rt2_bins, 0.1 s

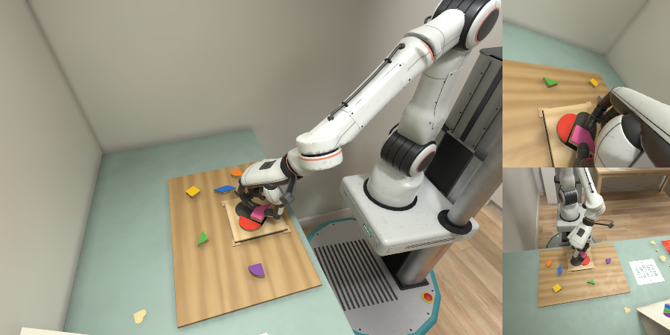R 526 66 42, 0 1 -100, 74 -67 0, 15, tips 24 40 155, 25 89 157, 9 64 89, -14 60 79, -31 60 72. Base. Camera 619 558 649, -11 -74 -66, -98 18 -3

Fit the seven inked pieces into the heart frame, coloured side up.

0 128 128 127 127 128 126 255 128 128 128 128 128 128 128 128 128 128 128 128 128 128 128 128 128 128
